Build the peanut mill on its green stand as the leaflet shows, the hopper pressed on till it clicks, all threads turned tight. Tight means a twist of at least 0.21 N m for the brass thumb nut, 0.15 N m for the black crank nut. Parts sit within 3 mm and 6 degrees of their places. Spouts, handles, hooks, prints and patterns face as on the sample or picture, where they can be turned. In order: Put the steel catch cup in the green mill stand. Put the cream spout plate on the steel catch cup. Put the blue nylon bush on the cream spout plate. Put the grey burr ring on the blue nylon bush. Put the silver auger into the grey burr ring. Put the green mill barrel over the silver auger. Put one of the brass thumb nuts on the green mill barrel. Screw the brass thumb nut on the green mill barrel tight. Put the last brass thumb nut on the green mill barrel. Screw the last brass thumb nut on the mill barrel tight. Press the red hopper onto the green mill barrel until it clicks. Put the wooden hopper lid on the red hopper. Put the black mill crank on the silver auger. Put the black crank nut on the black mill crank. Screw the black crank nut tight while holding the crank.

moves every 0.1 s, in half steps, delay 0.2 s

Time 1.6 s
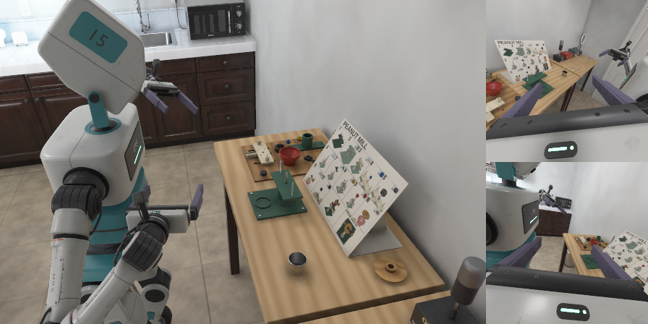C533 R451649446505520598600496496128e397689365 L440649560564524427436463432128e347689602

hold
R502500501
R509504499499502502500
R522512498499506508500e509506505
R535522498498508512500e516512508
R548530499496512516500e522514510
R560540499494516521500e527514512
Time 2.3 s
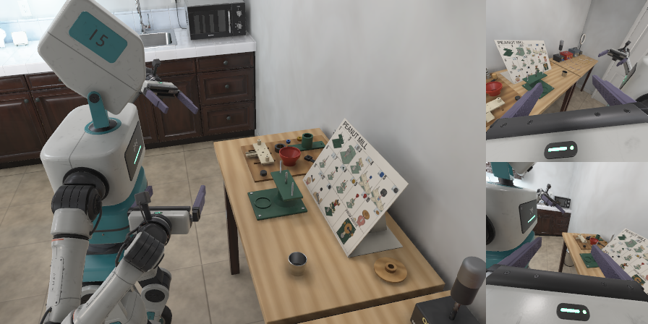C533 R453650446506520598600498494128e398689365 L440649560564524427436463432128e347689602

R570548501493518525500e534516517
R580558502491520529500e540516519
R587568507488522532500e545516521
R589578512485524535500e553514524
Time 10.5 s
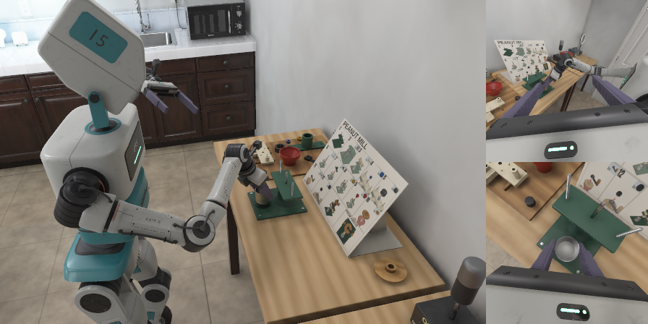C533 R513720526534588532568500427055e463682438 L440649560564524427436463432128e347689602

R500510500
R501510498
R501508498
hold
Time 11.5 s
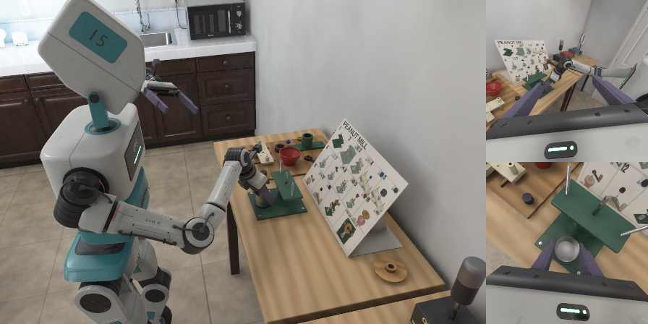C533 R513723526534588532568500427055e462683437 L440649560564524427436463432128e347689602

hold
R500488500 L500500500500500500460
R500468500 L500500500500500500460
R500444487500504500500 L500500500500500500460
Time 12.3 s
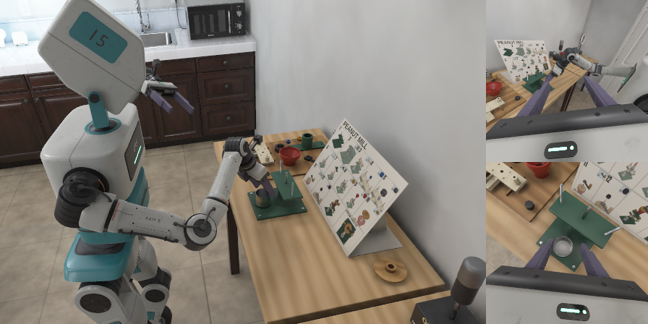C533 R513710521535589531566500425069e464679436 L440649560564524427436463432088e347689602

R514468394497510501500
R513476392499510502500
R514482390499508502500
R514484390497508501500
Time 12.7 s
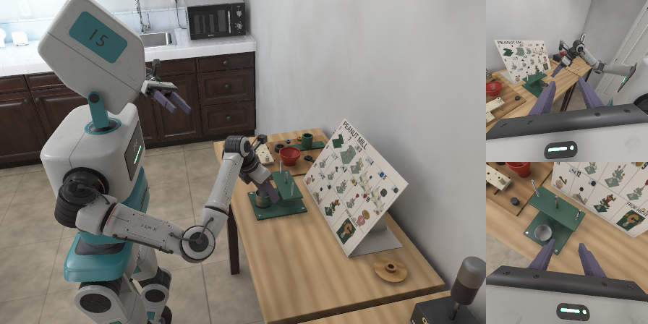C533 R516701500537589527560500420061e465676423 L440649560563524427436463433058e347689602

R513486392497508503500
R513486392499508504500e477498436
R514484390499508502500
R514484390499508502500
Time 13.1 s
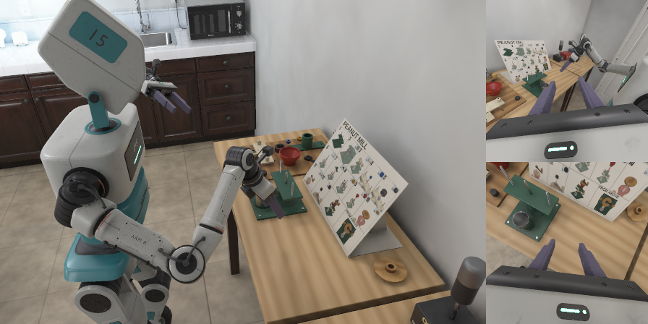C533 R519697476537590525555500416061e462675405 L440649560563524427436463433058e347689602

R513484392497508501500
R513484392497510501500
R513482392499510502500
R514482390499508502500
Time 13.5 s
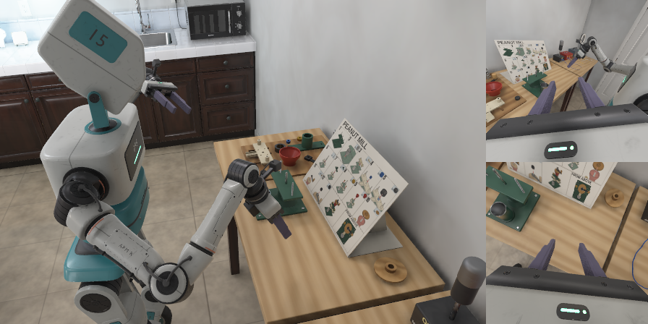C533 R522693452538590522550500413061e455674391 L440649560563524427436463433058e347689602

R514484390497508501500
R513486396497510501500
R512486411500508500500
R509490431500506500500
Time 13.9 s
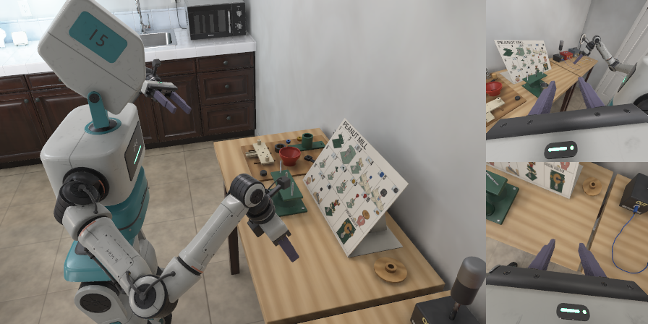C533 R525690428538591519544500410061e448670380 L440649560563524427436463432058e347689602

R504494455e491498490
R503498475
R501504492
R501506498
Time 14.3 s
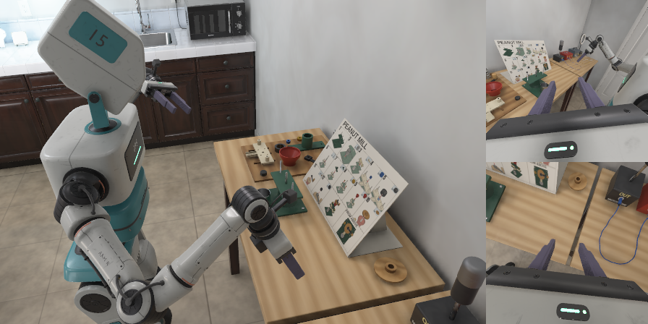C533 R526688414538591518540501409061e444668375 L440649560564524427436463432058e347689602

hold
hold
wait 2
L502500501
L506502500497500501500
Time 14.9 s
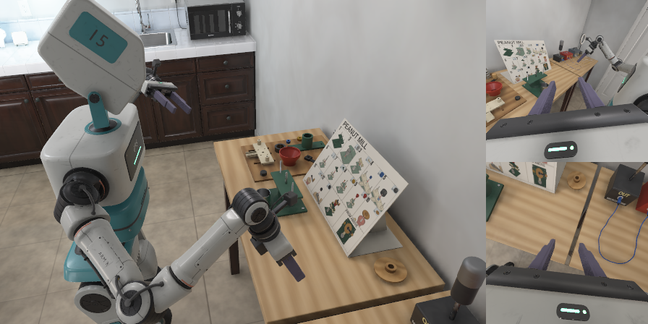C533 R526689414539591517540500409061e443668374 L440649560564524427436463432058e347689602

L512506502497500503500e513506505
L518508504496500505500e522510508
L524510505496500505500e526510510
L528512504495502507500e531510514
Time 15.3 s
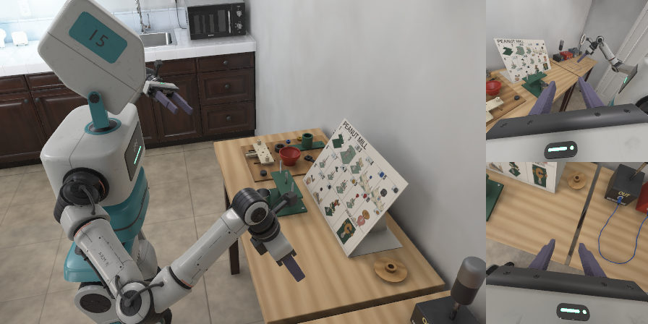C533 R526689414539591517540500409061e443668374 L442650560563524426437461433058e348689603

R500500500 L531514503495502509500e533510515
L538520501495500509500e536510513
L542524501496500511500e539510515
L548526499495500513500e548508516
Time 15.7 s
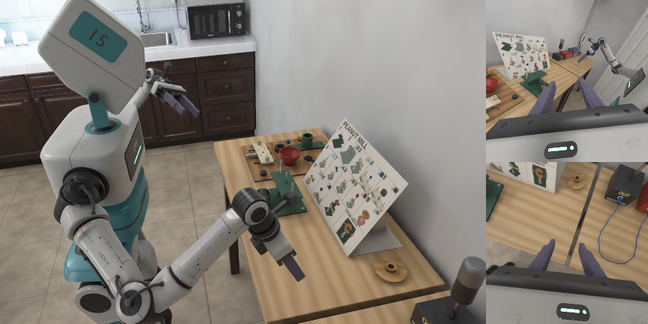C533 R526689414539591517540500409061e443668374 L448653561561524424438454436058e355691606

L551530496496500516500e549506516
L554534493500500517500e553502518
L557540491504498518500e555498518
L557544491506498519500e555496518
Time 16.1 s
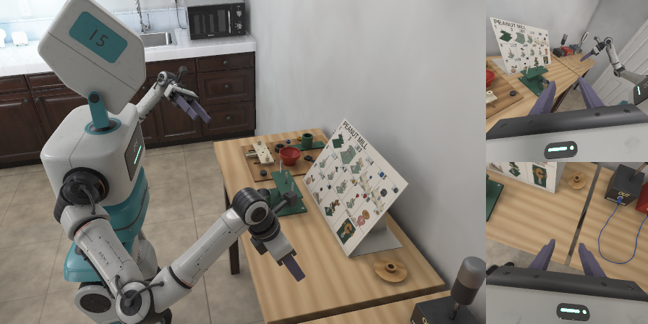C533 R526689414539591517540500408061e443668374 L459659560557528423443446438058e365693609

L559550490507496520500e555492518
L559554490509496521500e553488518
L558558494511494521500e554484516
L556560498516492521500e552480515
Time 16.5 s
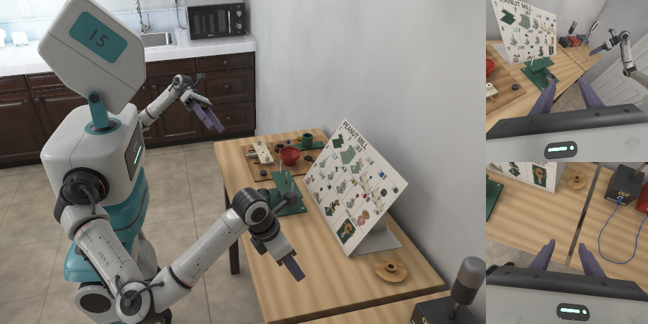C533 R526689414539591517540500408061e443668374 L472670558553540425452441435058e378692614

L554564503519490522500e548476516
L551566511522488521500e546474515
L548568520525486520500e539470517
L543566529525484518500e533468515
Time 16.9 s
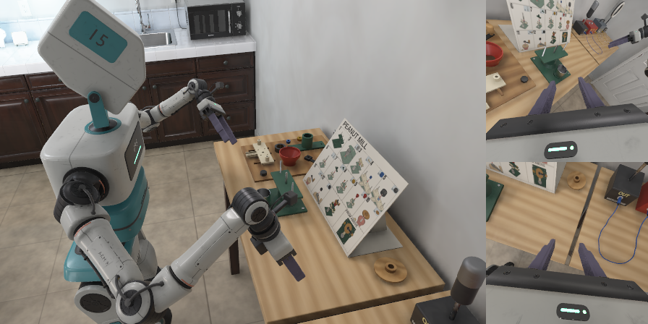C533 R526688414539591517540500408061e443668374 L484683558549557434466443425058e389687617

L539564538526482516500
L536562548527482514500
L530556556527480512500e521466512
L526550561528480511500e516460515
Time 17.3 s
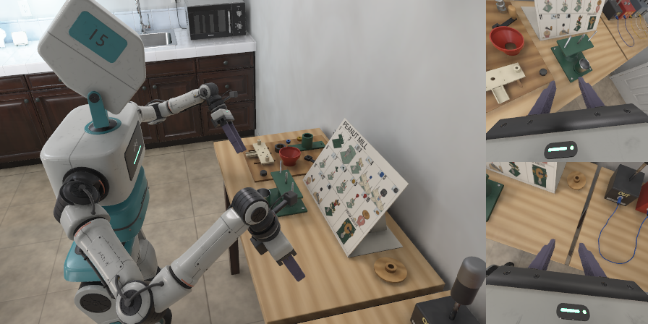C533 R526689414539591517540500408061e443668374 L493698565546575452483455412058e397681620

L522546566528480511500e515464512
L517540568527482508500e512470509
L512534571525482507500e505472508
L508528569521482506500e504474508
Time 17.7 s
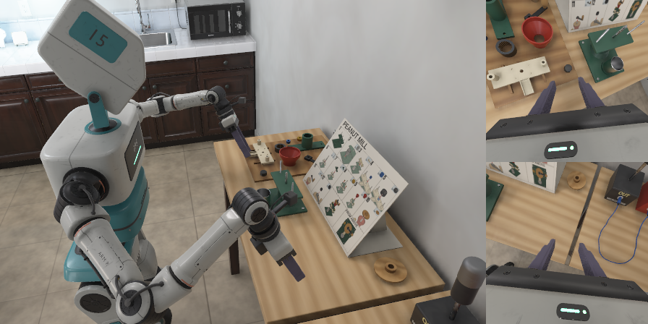C533 R526689414539591517540500408061e443668374 L499709578545586476499473404058e402673623

L506522564520484503500e502476507
L504518559518486503500e502478505
L502514552516488502500e499486504
L501510543514490503500e501488503
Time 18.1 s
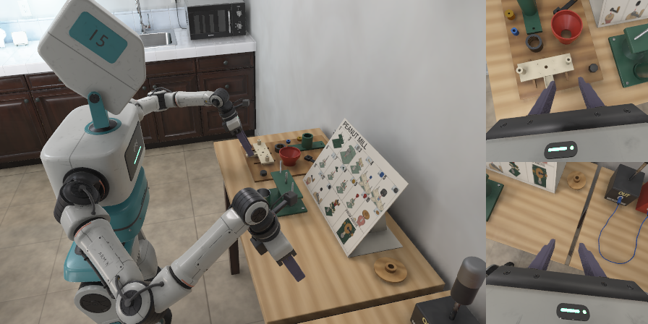C533 R526689414539591517540500409061e443668374 L500715595543590498514491401058e403666624

L500506534510492502500e501488503
L499504525506494500500e499492502
L499504515504496501500e499496502
Le502496501
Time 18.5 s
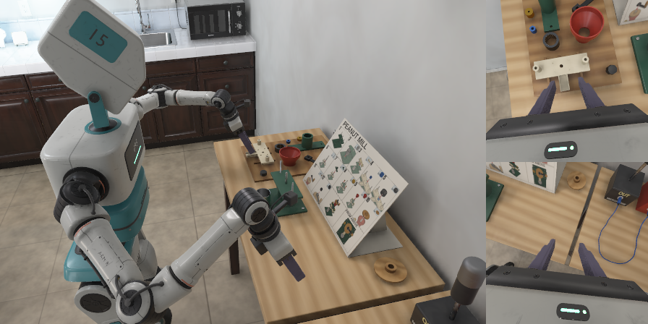C533 R526689414539591517540500409061e443668374 L500717602542591507519499402058e403664625

hold
L498500499
hold
L500502500
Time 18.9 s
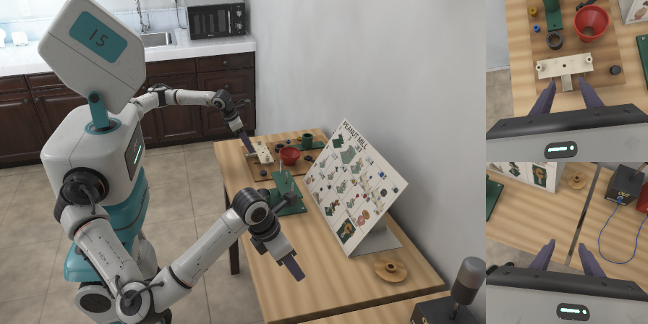C533 R526689414539591517540500409061e443668374 L500717603541591509521500402058e403664625

L500512500501500498500
L497526501501498498500
L497534501
L499534502500500500460
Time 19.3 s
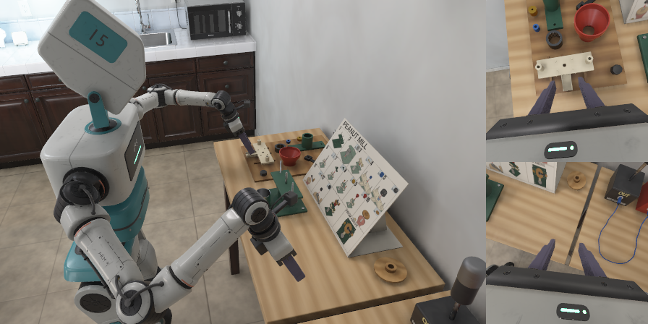C533 R526689414539591517540500409061e443668374 L500720603542590509521500402058e402664625

L500526500500500500460
L500516500500500500460
L498508499
L500504500500500500460
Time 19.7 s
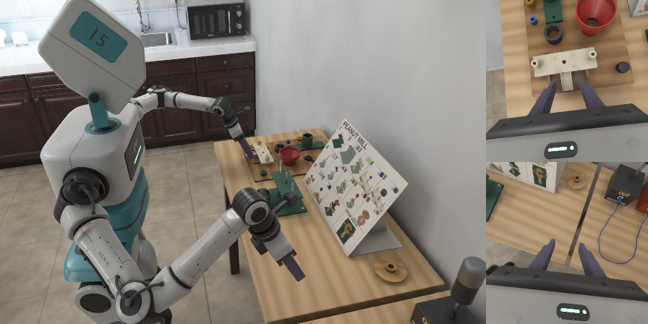C533 R526689414539591517540500409061e443668374 L500725604542590509522500402052e402665625

L500500500500500500470
hold
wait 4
L500480500
L500456500
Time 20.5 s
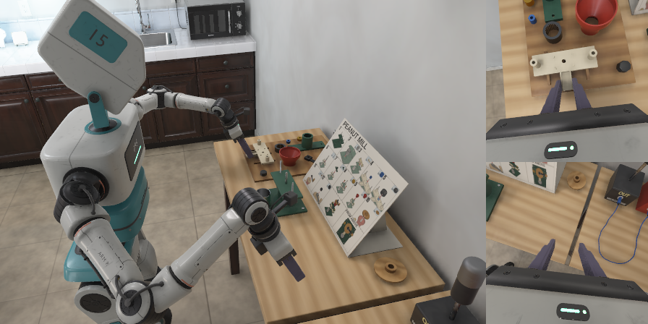C533 R526689414539591517540500409061e443668374 L500726604542590509521500402027e402665625

L503428499
L501408496
L503398486
L506398472
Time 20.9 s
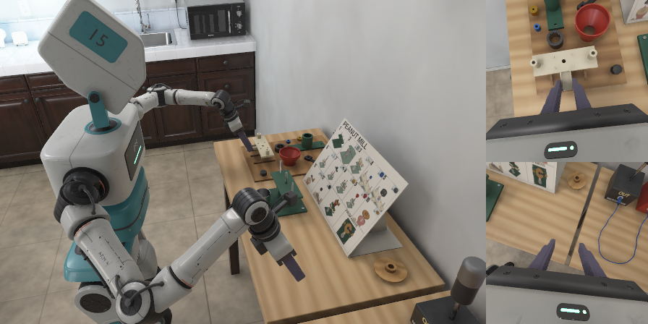C533 R526689414539591517540500409061e443668374 L500712603541591509521500402027e403663625

L513410449
L518426430
L522452412
L524472402e582506458
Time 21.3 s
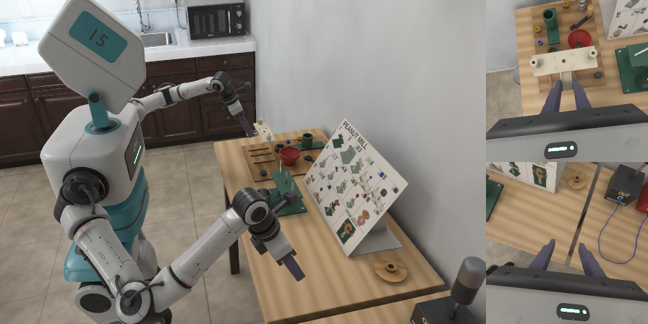C533 R526689414539591517540500408061e443668374 L502694595541591509522500402027e411663623

L524488396e572488463
L526496397e565478463
L524500396e566476456
L524500396e562472455
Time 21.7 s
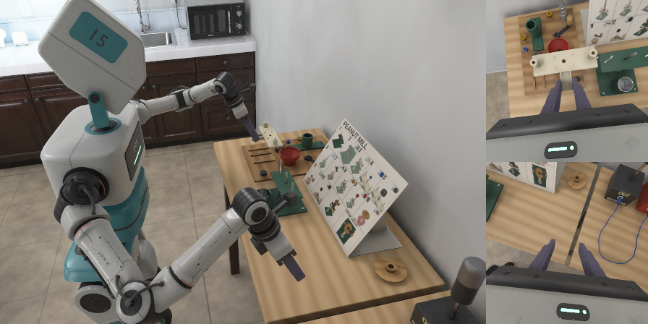C533 R526689414539591517540500408061e443668374 L507689571541591510522501402027e433662612

L524498396e563468447
L524498396e560466441
L524502396e556478436
L523504398e553490428
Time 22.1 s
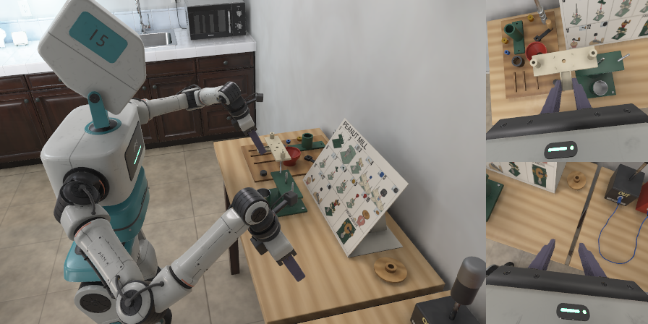C533 R526689414539591517540500408061e443668374 L513689548541591510522501402027e447656600

L522510408
L518514423
L511518453
L505518481
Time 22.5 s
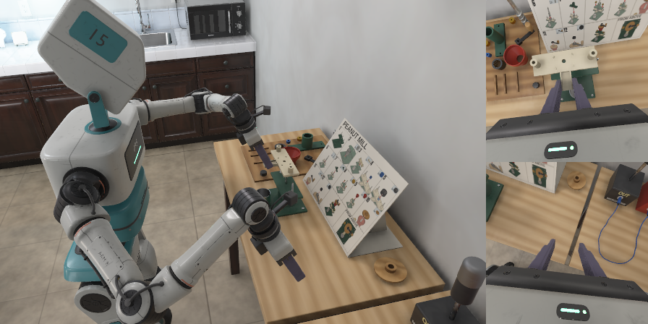C533 R526689414539591517540500408061e443668374 L517691530541591510522501402027e455654588

L501510496
hold
hold
L498500499
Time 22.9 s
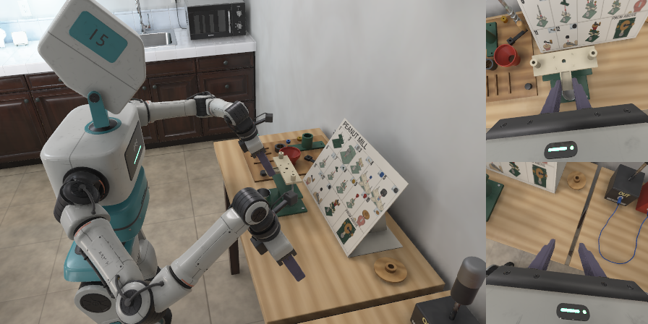C533 R526689414539591517540500409061e443668374 L518694526541591509522500402027e458656583

hold
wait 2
L500500500501500498500
L499502502
L499506502
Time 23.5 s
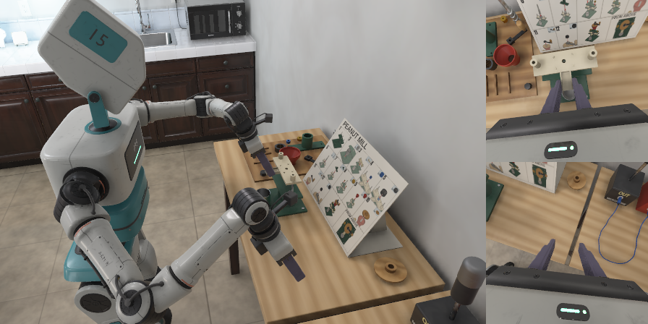C533 R526689414539591517540500409061e443668374 L518694526541591509521500402027e458656583

L500508500
L500510500
L500508500
L502508501
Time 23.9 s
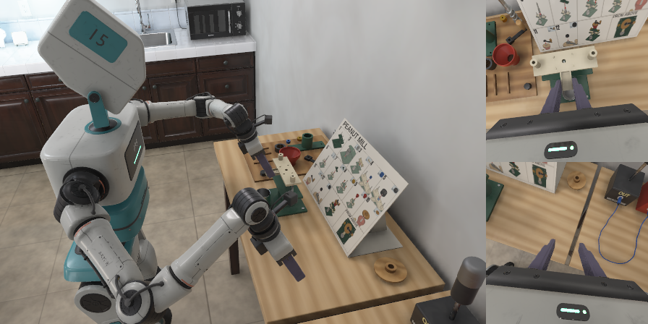C533 R526689414539591517540500409061e443668374 L518696526542590509521500402027e457657584

L502510501
L500510500
L498510499
L500510500
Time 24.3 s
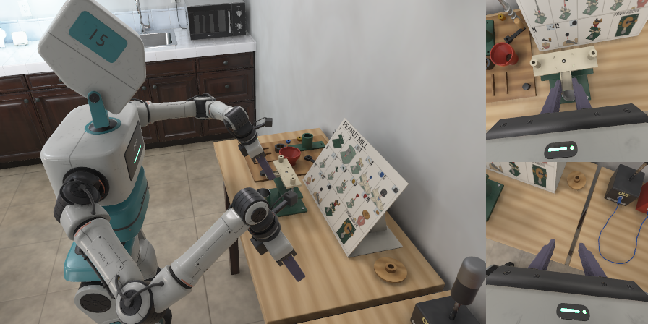C533 R526689414539591517540500409061e443668374 L518698526542590509521500402027e457658584

L499510502
L499510502
L500508500
L501508498
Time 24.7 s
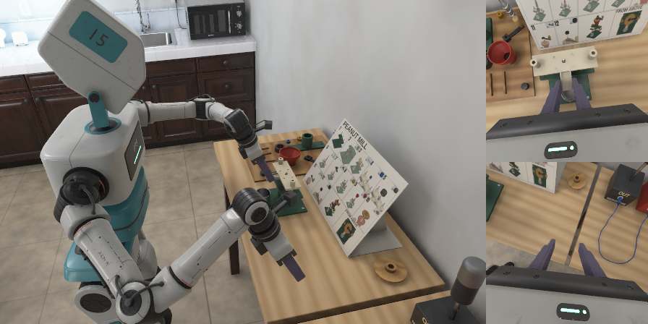C533 R526689414539591517540500409061e443668374 L518701526542590509521500402027e457659584

L500508500
L500510500
L500510500
L500510500
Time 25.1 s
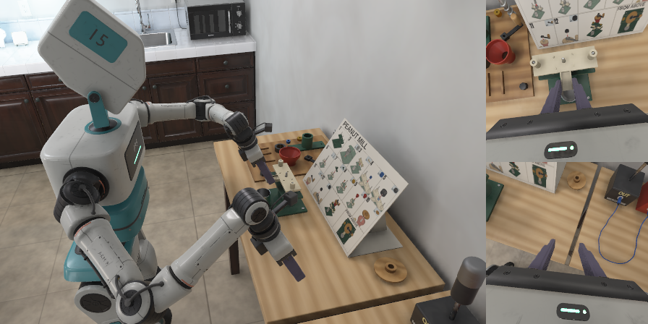C533 R526689414539591517540500409061e443668374 L518703526542590509521500402027e456660585

L500510500
L500510500
L500508500
L500508500
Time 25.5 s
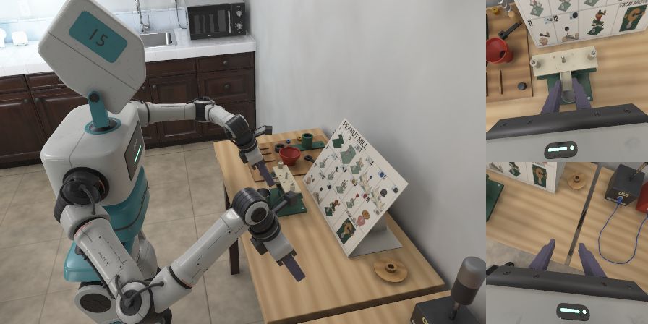C533 R526689414539591517540500409061e443668374 L518706526542590509521500402027e456661585

L500510500
L500510500
L500510500
L498506499
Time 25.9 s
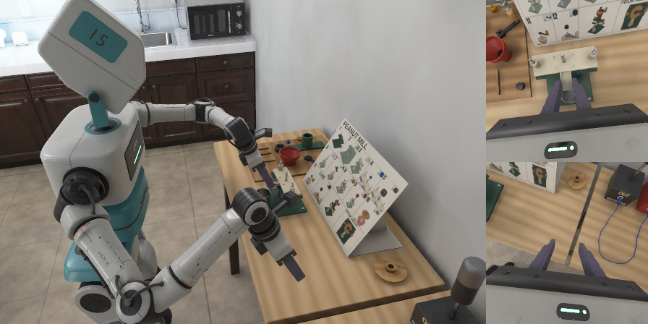C533 R526689414539591517540500409061e443668374 L518708526542590509521500402027e456662585

L498502499
hold
L500500500
hold
L500502500500500500517
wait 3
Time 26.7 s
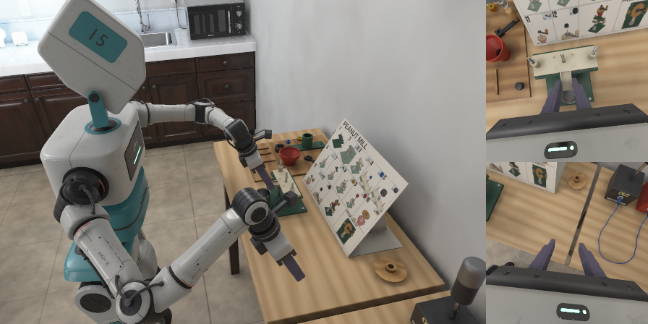C533 R526689414539591517540500409061e443668374 L518709526542590509521500402027e456663585

hold
hold
L500490500
L499474502500498500500
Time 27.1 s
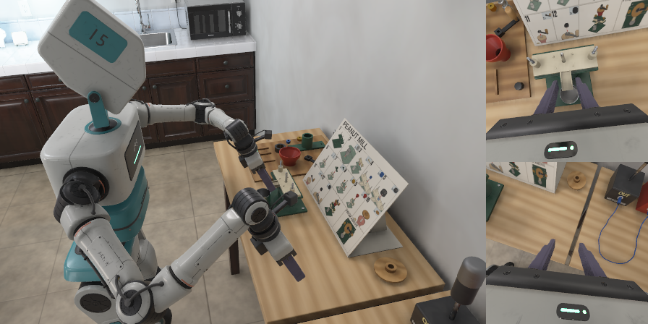C533 R526689414539591517540500409061e443668374 L518709526542590509521500402044e456663585

L494466517500494500495
L486470544500490500500
L478480571499482502500
L471492589499474504500
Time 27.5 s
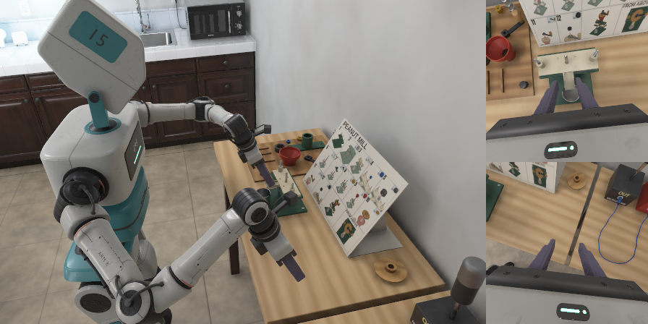C533 R526689414539591518540501409061e443668374 L517704528542590511524500403044e456661586

L467502601499470502500
L465508604499472502500
L463510604499474502500
L466510603499476502500
